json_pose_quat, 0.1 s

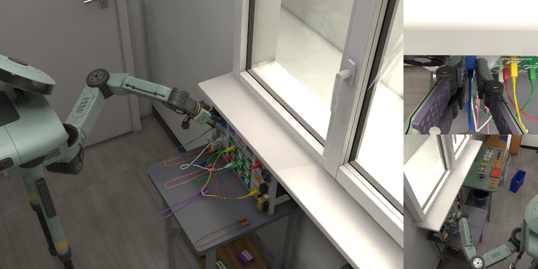R 815 -83 969, 64 -5 -76, -8 -100 0, 11. Base. Camera -63 -1390 2361, 39 63 -68, 84 -54 -1
{"arm": {"position": [0.815, -0.083, 0.969], "rotation": [0.012, 0.938, -0.036, 0.344], "gripper": 0.011}, "base": [0.000, 0.000, 0.000]}

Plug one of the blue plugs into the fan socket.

{"arm": {"position": [0.825, -0.083, 0.967], "rotation": [0.014, 0.936, -0.037, 0.350], "gripper": 0.000}}
